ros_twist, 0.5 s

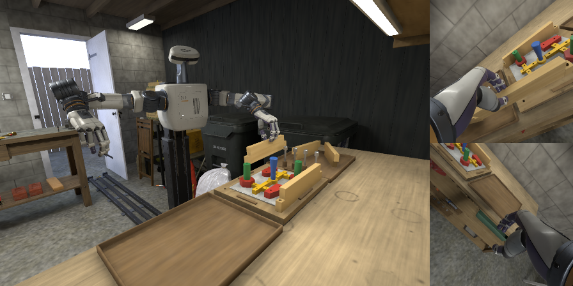R 470 -560 202, -1 0 -100, 94 34 -1, 38, tips 15 20 125, 24 73 125, 7 73 125, -10 40 66, -22 39 60. L 622 113 156, 15 -1 -99, -98 -13 -15, 14, tips 15 -33 124, 23 -63 125, 6 -63 125, -10 -42 56, -22 -42 51. Base. Camera 1240 -648 384, -78 57 -24, 60 80 -4

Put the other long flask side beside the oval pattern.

right_twist: {linear: {x: 0.000, y: 0.000, z: 0.000}, angular: {x: 0.00, y: 0.00, z: 0.00}}
right_gripper: {position: 0.038}
right_thumb: {thumb_x: 0.000, thumb_y: 0.000, thumb_z: 0.000}
right_index: {index_x: 0.000, index_y: 0.000, index_z: 0.000}
right_middle: {middle_x: 0.000, middle_y: 0.000, middle_z: 0.000}
right_ring: {ring_x: 0.000, ring_y: 0.000, ring_z: 0.000}
right_little: {little_x: 0.000, little_y: 0.000, little_z: 0.000}
left_twist: {linear: {x: 0.029, y: -0.217, z: -0.041}, angular: {x: -0.02, y: -0.14, z: -0.01}}
left_gripper: {position: 0.000}
left_thumb: {thumb_x: 0.000, thumb_y: 0.000, thumb_z: 0.000}
left_index: {index_x: 0.000, index_y: 0.000, index_z: 0.000}
left_middle: {middle_x: 0.000, middle_y: 0.000, middle_z: 0.000}
left_ring: {ring_x: 0.000, ring_y: 0.000, ring_z: 0.000}
left_little: {little_x: 0.000, little_y: 0.000, little_z: 0.000}
cmd_vel: {linear: {x: 0.000, y: 0.000}, angular: {z: 0.000}}
